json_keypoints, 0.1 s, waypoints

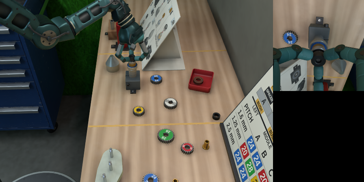R 583 32 136, 0 1 -100, -62 78 0, 23, tips 0 -20 137, 17 10 137, -18 10 137. Base. Camera 182 -833 858, 32 66 -68, 89 -46 -3
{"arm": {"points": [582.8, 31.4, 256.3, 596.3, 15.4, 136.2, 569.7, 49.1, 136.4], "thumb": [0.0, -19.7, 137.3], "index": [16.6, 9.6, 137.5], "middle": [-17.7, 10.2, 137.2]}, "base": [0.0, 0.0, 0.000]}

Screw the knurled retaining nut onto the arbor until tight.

{"arm": {"points": [583.6, 31.6, 254.3, 586.1, 19.7, 134.2, 579.9, 44.9, 134.4], "thumb": [0.0, -12.5, 131.6], "index": [5.9, 3.5, 129.3], "middle": [-7.1, 4.1, 129.1]}, "base": [-0.7, 0.0, 0.001]}
